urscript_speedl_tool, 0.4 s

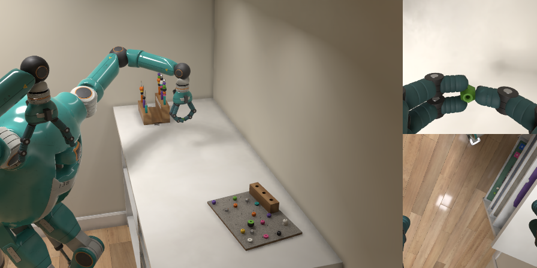R -437 606 1176, -1 100 0, 71 0 70, 126, tips 0 -75 146, 12 74 147, -12 74 147. L -80 850 1926, 0 100 -2, 89 0 45, 5, tips 0 13 129, 12 -10 131, -12 -10 131. Base. Camera 1772, 0 43 90, 100 0 0

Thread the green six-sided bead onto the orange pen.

speedl(in_tool([0.000, 0.000, 0.000, 0.00, 0.00, 0.00]), a=5) # right
rq_move(0) # right
set_thumb([0.000, 0.000, 0.000]) # right
set_index([0.000, 0.000, 0.000]) # right
set_middle([0.000, 0.000, 0.000]) # right
speedl(in_tool([0.000, 0.000, 0.000, 0.00, 0.00, 0.00]), a=5) # left
rq_move(255) # left
set_thumb([0.000, 0.000, 0.000]) # left
set_index([0.000, 0.000, 0.000]) # left
set_middle([0.000, 0.000, 0.000]) # left
set_base([-0.078, 0.100, 0.001])
